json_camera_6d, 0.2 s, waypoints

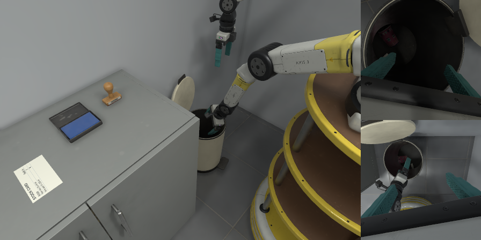R 208 -303 1146, 2 70 71, 52 -62 60, 110. L 163 19 1336, -25 35 90, -12 -94 33, 110. Camera 1328, -2 -70 -71
{"right": {"position": [0.208, -0.303, 1.146], "rotation": [-0.857, -0.356, 0.373, 0.515, -0.617, 0.595], "gripper": 0.110}, "left": {"position": [0.163, 0.019, 1.336], "rotation": [-0.962, 0.025, -0.272, -0.117, -0.937, 0.329], "gripper": 0.110}}

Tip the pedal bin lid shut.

{"right": {"position": [0.207, -0.303, 1.145], "rotation": [-0.857, -0.355, 0.373, 0.515, -0.617, 0.595], "gripper": 0.110}, "left": {"position": [0.161, 0.020, 1.335], "rotation": [-0.962, 0.025, -0.272, -0.117, -0.937, 0.328], "gripper": 0.110}}
